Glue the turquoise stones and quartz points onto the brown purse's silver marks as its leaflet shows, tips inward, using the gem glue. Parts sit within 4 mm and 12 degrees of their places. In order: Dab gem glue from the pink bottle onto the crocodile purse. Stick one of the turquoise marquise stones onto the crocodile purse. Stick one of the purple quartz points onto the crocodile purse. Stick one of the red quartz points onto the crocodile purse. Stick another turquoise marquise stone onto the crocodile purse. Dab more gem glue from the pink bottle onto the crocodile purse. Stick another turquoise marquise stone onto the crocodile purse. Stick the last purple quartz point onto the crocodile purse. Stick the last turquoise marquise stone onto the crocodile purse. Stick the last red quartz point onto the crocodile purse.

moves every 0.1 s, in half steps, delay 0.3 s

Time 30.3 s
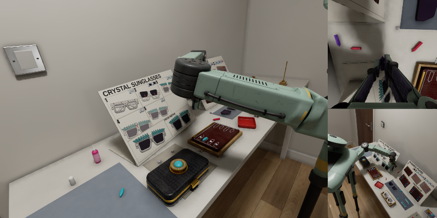C523 R534579449495600506570508429010e515521361

R487500362494502495500
R487500367494502495500
R487504370494502495500
R490520400
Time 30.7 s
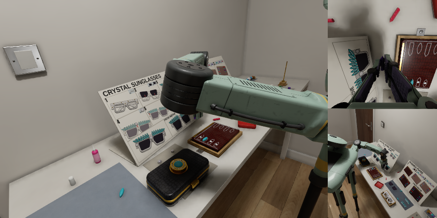C523 R532578421497600503569505428010e509519335

R493536435
R497540470e499528476
R499534488
R500520497499502498500
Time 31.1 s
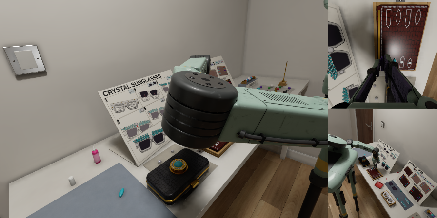C523 R529581397499600501568501427010e510521309

hold
hold
R500500500
R502496499
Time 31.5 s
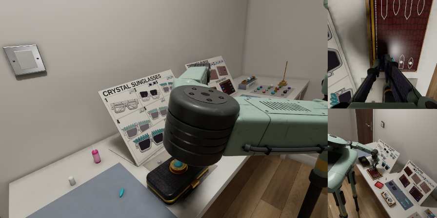C523 R529586394500600501568501427010e510525305

R503496500
R504498499
R503502500
R502506499
R500506500
hold
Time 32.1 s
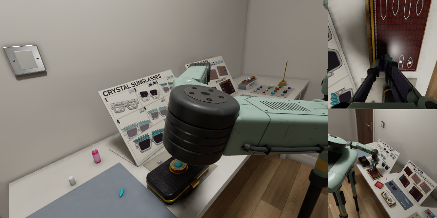C523 R529586394500600500568500426010e510525306

hold
R498504501500500500503
hold
R500496500
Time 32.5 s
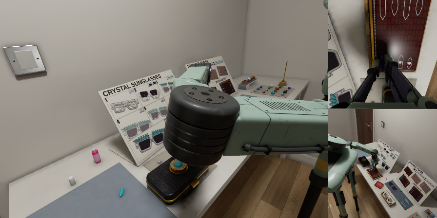C523 R529586394500600500568500426010e510525306

R502486499
R506470505500496500500
R512458519500490500500
R531464544498476501513
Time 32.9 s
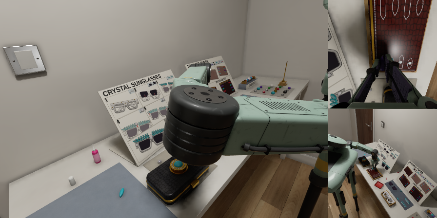C523 R529586394500600500568500426013e510525306

R557480579498456501500
R577496602498444501500
R583500613500440503500e507478645
R572500609500440503500e511504637
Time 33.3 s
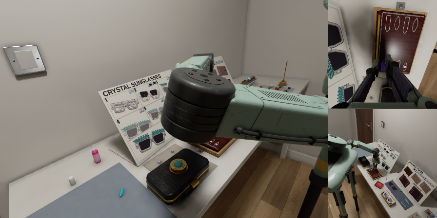C523 R534579401499600500577500436016e510520311

R559500608501440502500e520506630
R529502606501440502500
R499500608501438504500
R464500605501440504500
